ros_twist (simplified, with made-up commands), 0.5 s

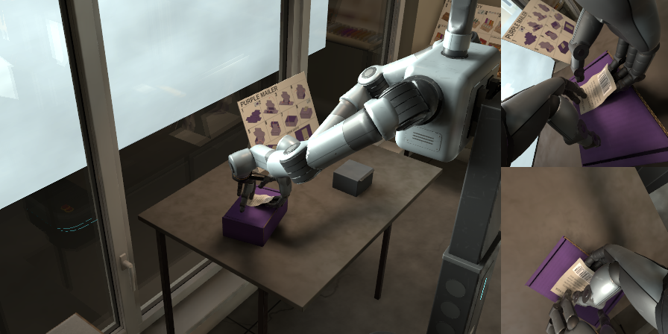R 562 108 127, 75 17 -63, -62 -15 -77, 45, tips 17 18 124, 27 79 124, 6 79 124, -15 76 121. L 608 170 103, 5 16 -99, -42 90 12, 78, tips 17 0 124, 28 -95 124, 6 -93 125, -17 -93 121. Camera -402 1477 1263, 51 -68 -53, -80 -60 0

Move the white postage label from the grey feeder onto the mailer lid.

right_twist: {linear: {x: 0.002, y: 0.001, z: 0.002}, angular: {x: 0.00, y: 0.00, z: 0.00}}
right_gripper: {position: 0.042}
right_thumb: {thumb_x: 0.000, thumb_y: 0.000, thumb_z: 0.000}
right_index: {index_x: 0.000, index_y: -0.004, index_z: 0.002}
right_middle: {middle_x: 0.000, middle_y: 0.000, middle_z: 0.000}
right_ring: {ring_x: 0.000, ring_y: 0.000, ring_z: 0.000}
left_twist: {linear: {x: 0.000, y: 0.000, z: 0.000}, angular: {x: 0.00, y: 0.00, z: 0.00}}
left_gripper: {position: 0.079}
left_thumb: {thumb_x: 0.000, thumb_y: 0.000, thumb_z: 0.000}
left_index: {index_x: -0.002, index_y: 0.004, index_z: 0.002}
left_middle: {middle_x: 0.000, middle_y: 0.000, middle_z: 0.000}
left_ring: {ring_x: 0.000, ring_y: 0.000, ring_z: 0.000}
